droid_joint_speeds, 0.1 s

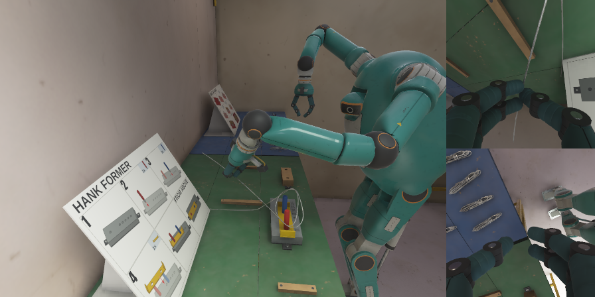R joints 134 81 -123 140 -76 62 92, 300 -222 190, 0 0 -100, -94 34 0, 16, tips 0 -17 145, 12 16 147, -12 16 147. L joints 46 56 -7 69 -95 85 61, 580 379 136, 33 -52 -79, 58 77 -26, 0, tips 0 7 144, 12 -4 143, -12 -4 143. Torso joints 476. Base. Camera 488 1162 494, 14 -93 -33, -99 -14 -3

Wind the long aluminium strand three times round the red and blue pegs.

[-0.02, -0.03, -0.01, -0.01, 0.00, -0.02, 0.01, 0.87, 0.000, 0.000, 0.000, 0.000, 0.000, 0.000, 0.000, 0.000, 0.000, 0.09, -0.19, -0.18, 0.17, -0.39, 0.17, 0.14, 1.00, 0.000, 0.000, 0.000, 0.000, 0.000, 0.000, 0.000, 0.000, 0.000, 0.004, 0.000, 0.000, 0.00]
